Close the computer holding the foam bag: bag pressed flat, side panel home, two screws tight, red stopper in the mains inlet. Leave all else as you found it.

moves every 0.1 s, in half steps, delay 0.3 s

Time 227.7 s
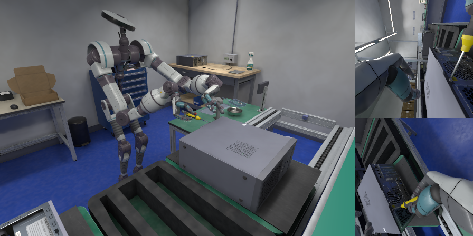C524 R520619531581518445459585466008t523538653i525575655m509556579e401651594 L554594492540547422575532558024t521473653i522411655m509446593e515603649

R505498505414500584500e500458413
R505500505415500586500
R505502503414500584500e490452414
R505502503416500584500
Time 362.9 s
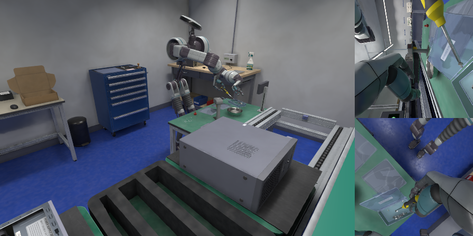C524 R623645787572558462454581537014t522540653i534573654m509575654e574558699 L661647741536551422583521552024t521473653i522411655m509446593e646626906

R486422452490498501500 L499436504
R489438426487496497500 L498434500
R490450412486496495500 L496434493
R491454407486496495500e428440454 L494438483
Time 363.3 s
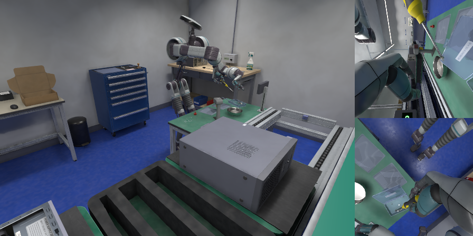C524 R620626784572557461452582532014t522540653i534573654m509575654e571544696 L661634742536551422583521552024t521473653i522411655m509446593e651621907

R494458406484496496500 L491442473498498500500
R499458407484496496500 L487446466
R501458409486496495500 L484452461499498502500
R503460408486498495500 L483454457499498502500
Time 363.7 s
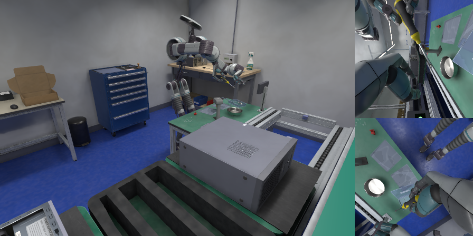C524 R618616764576551459454586521014t522540653i534573654m509575654e556532686 L660620739536550422583522552024t521473653i522411655m509446593e655618903

R500466405486498495500 L482456453496498501500
R497474402484498496500 L484456453496498501500
R491484401486498495500 L482458453499498502500
R487494400486498493500e411492475 L481458451499496502500e506510434
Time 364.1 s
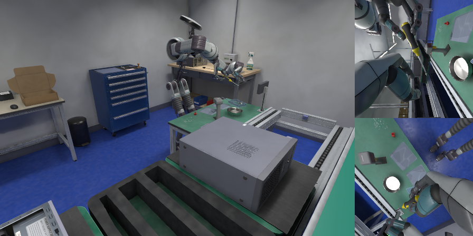C524 R619607742579544456456589511014t522540653i534573654m509575654e538524678 L656609729537549421581524553024t521473653i522411655m509446593e657621892

R482498399486498493500 L479462450
R476500401486500493500 L478466448496496501500
R471502402486500493500 L476470448497494503500
R467500403486498493500 L476472446497494503500
